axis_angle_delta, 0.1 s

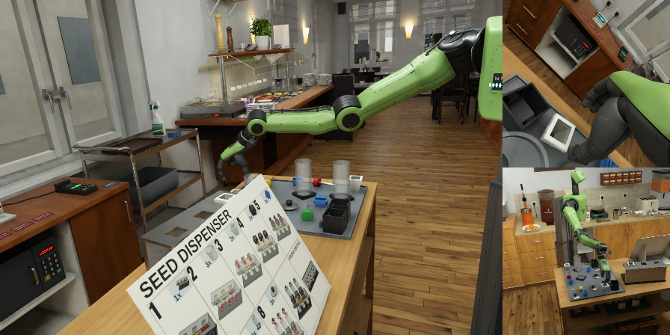R 627 -566 112, -12 -13 -98, 75 -66 0, 63, tips 15 7 124, 24 86 125, 6 86 125, -10 40 66. Base. Camera 999 559 519, -34 -89 -30, -92 38 -8

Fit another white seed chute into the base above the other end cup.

position: 0.2 0.6 -3.0; rotation: 0.48 -0.35 0.81 1.2; gripper: 6.4; thumb: 0.0 0.0 0.0; index: 0.0 0.0 0.0; middle: 0.0 0.0 0.0; ring: 0.0 0.0 0.0
base: 0.0 0.0 0.0
